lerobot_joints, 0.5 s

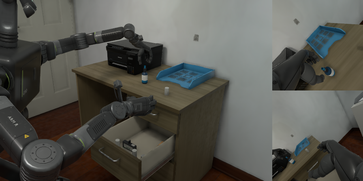R joints 71 39 -74 104 -148 16 -63, 567 36 458, 0 97 -24, 100 0 0, 84, tips 15 -3 124, 21 96 125, 4 96 125, -12 97 122, -28 97 106. L joints 100 65 -76 73 64 -72 38, 618 533 482, 0 -1 -100, -87 -49 0, 50, tips 15 -14 125, 21 -79 125, 4 -79 125, -12 -80 122, -28 -82 109. Torso joints 160. Camera 528 -878 884, 2 92 -39, 100 -2 0
{"right_j1.pos": 71.5, "right_j2.pos": 39.1, "right_j3.pos": -73.8, "right_j4.pos": 104.4, "right_j5.pos": -148.4, "right_j6.pos": 16.2, "right_j7.pos": -62.6, "right_grip.pos": 87, "right_thumb_x.pos": 15.0, "right_thumb_y.pos": -2.5, "right_thumb_z.pos": 124.1, "right_index_x.pos": 21.0, "right_index_y.pos": 96.4, "right_index_z.pos": 125.3, "right_middle_x.pos": 4.0, "right_middle_y.pos": 96.3, "right_middle_z.pos": 125.3, "right_ring_x.pos": -12.5, "right_ring_y.pos": 96.9, "right_ring_z.pos": 121.6, "right_little_x.pos": -28.2, "right_little_y.pos": 97.2, "right_little_z.pos": 105.6, "left_j1.pos": 100.3, "left_j2.pos": 65.3, "left_j3.pos": -76.3, "left_j4.pos": 73.2, "left_j5.pos": 63.8, "left_j6.pos": -72.2, "left_j7.pos": 38.3, "left_grip.pos": 52, "left_thumb_x.pos": 15.1, "left_thumb_y.pos": -14.5, "left_thumb_z.pos": 124.5, "left_index_x.pos": 21.0, "left_index_y.pos": -78.8, "left_index_z.pos": 125.2, "left_middle_x.pos": 4.1, "left_middle_y.pos": -79.2, "left_middle_z.pos": 125.4, "left_ring_x.pos": -12.4, "left_ring_y.pos": -80.2, "left_ring_z.pos": 121.6, "left_little_x.pos": -27.7, "left_little_y.pos": -82.1, "left_little_z.pos": 108.9, "t1.pos": 160.3}

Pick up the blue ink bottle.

{"right_j1.pos": 71.5, "right_j2.pos": 39.1, "right_j3.pos": -73.8, "right_j4.pos": 104.3, "right_j5.pos": -148.4, "right_j6.pos": 16.2, "right_j7.pos": -62.6, "right_grip.pos": 87, "right_thumb_x.pos": 15.1, "right_thumb_y.pos": -2.8, "right_thumb_z.pos": 124.1, "right_index_x.pos": 21.0, "right_index_y.pos": 95.8, "right_index_z.pos": 124.8, "right_middle_x.pos": 4.0, "right_middle_y.pos": 96.8, "right_middle_z.pos": 125.3, "right_ring_x.pos": -12.5, "right_ring_y.pos": 96.7, "right_ring_z.pos": 121.7, "right_little_x.pos": -28.2, "right_little_y.pos": 98.1, "right_little_z.pos": 105.6, "left_j1.pos": 98.0, "left_j2.pos": 65.7, "left_j3.pos": -78.1, "left_j4.pos": 74.1, "left_j5.pos": 63.4, "left_j6.pos": -68.8, "left_j7.pos": 40.5, "left_grip.pos": 34, "left_thumb_x.pos": 15.2, "left_thumb_y.pos": -22.9, "left_thumb_z.pos": 124.5, "left_index_x.pos": 21.0, "left_index_y.pos": -70.0, "left_index_z.pos": 125.2, "left_middle_x.pos": 4.2, "left_middle_y.pos": -69.4, "left_middle_z.pos": 125.3, "left_ring_x.pos": -12.4, "left_ring_y.pos": -70.5, "left_ring_z.pos": 121.7, "left_little_x.pos": -27.8, "left_little_y.pos": -70.2, "left_little_z.pos": 108.9, "t1.pos": 160.7}
